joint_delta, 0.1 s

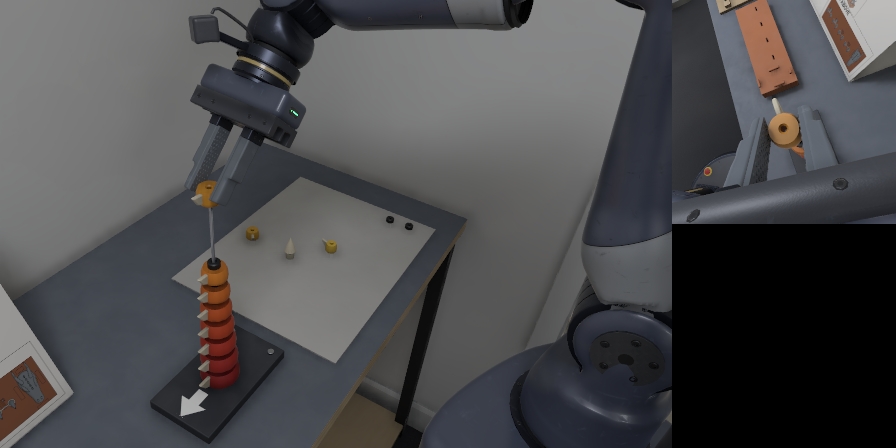R joints -24 22 83 42 76 85, 401 311 324, -22 62 -76, 95 32 -1, 27. Torso joints 466. Base. Camera -69 516 661, 62 -51 -60, -58 -81 8

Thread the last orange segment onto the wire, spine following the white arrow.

R500505512503487488474 B500500500
